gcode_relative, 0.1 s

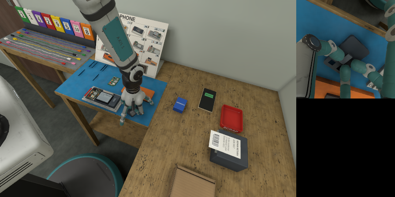R 493 -48 9, 0 0 -100, 13 99 0, 15, tips 0 -17 133, 91 -30 145, 10 13 132, -8 10 129, -93 -31 144. Base. Camera 235 -355 604, 47 40 -79, 69 -72 4

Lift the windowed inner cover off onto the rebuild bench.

G91 G1 X0.0 Y0.1 Z1.8 A0.0 B0.0 C0.0 S16.0
